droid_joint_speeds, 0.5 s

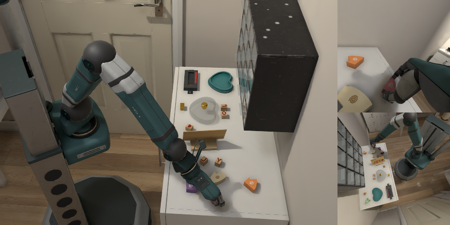R joints 62 25 114 -2 31, 364 -499 825, 35 0 -94, 8 -100 3, 25, tips 15 18 124, 15 72 125, 6 44 66. Torso joints 481. Base. Camera -44 -1013 1855, 31 65 -70, 89 -45 -2

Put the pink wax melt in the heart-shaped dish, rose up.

[-0.18, -0.28, 0.07, 0.26, -0.03, 0.89, 0.000, 0.000, 0.000, 0.000, 0.000, 0.000, 0.000, 0.002, -0.003, 0.000, 0.000, 0.000, 0.000]
